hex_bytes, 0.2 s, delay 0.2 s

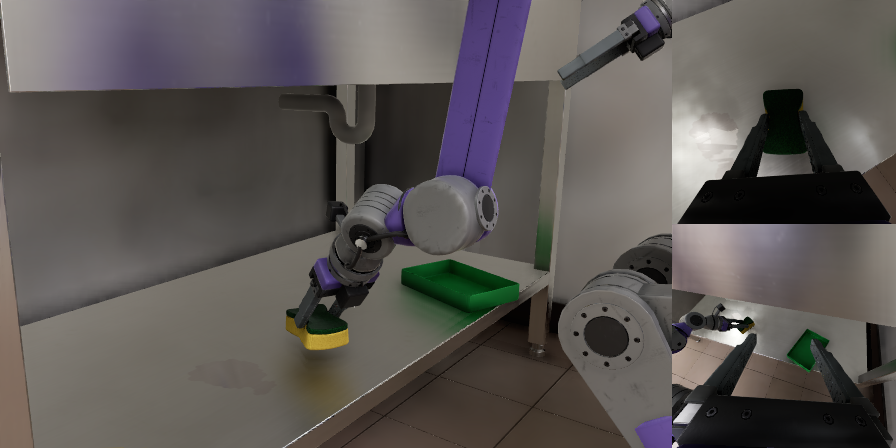R 366 7 1038, -78 59 21, 37 18 91, 80. L -24 352 888, -32 74 59, 88 0 47, 44. Camera 612, 0 23 97, 100 -1 0

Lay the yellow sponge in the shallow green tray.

8008018008008008000007FA74B81B80080080078B
